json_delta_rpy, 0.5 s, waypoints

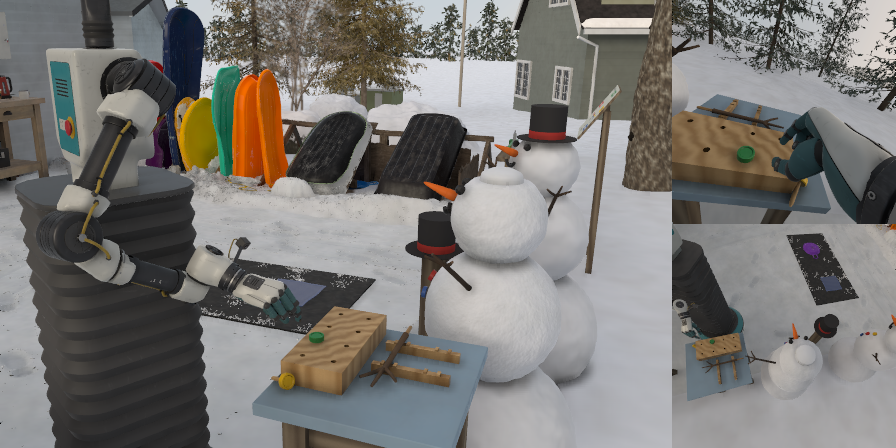R 219 -385 851, 48 -22 -85, 24 -90 37, 12, tips 15 28 125, 15 65 125, 6 43 74, -10 40 66, -21 39 60. Base. Camera -510 -1449 1451, 60 75 -28, 78 -63 0

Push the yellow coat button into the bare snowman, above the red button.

{"arm": {"position": {"x": 0.8, "y": 0.7, "z": 0.1}, "thumb": {"thumb_x": -0.1, "thumb_y": 0.1, "thumb_z": 0.0}, "index": {"index_x": -0.3, "index_y": 0.5, "index_z": 0.0}, "middle": {"middle_x": -0.4, "middle_y": 0.3, "middle_z": -0.6}, "ring": {"ring_x": 0.0, "ring_y": 0.0, "ring_z": 0.1}, "little": {"little_x": -0.1, "little_y": 0.1, "little_z": -0.4}}, "base": {"forward": -54.5, "left": -28.0, "turn_left": 2.7}}
